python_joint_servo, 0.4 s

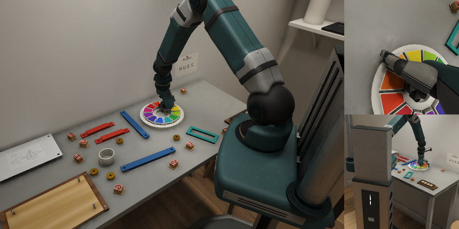R joints 30 46 104 30 159, 505 -263 11, 59 -10 -80, -79 13 -60, 0, tips 92 65 80, 22 41 62, 5 40 64. Torso joints 642. Base. Camera 105 580 672, 29 -75 -60, -92 -38 3
arm.servo_j([0.530, 0.801, 1.817, 0.521, 2.782])
arm.gripper.move(0.000)
arm.move_thumb(0.092, 0.065, 0.080)
arm.move_index(0.022, 0.041, 0.062)
arm.move_middle(0.005, 0.040, 0.064)
torso.move(0.642)
base.move(0.000, 0.000, 0.000)

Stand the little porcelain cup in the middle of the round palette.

arm.servo_j([0.511, 0.619, 1.883, 0.598, 2.699])
arm.gripper.move(0.069)
arm.move_thumb(0.017, 0.006, 0.125)
arm.move_index(0.021, 0.090, 0.125)
arm.move_middle(0.004, 0.092, 0.125)
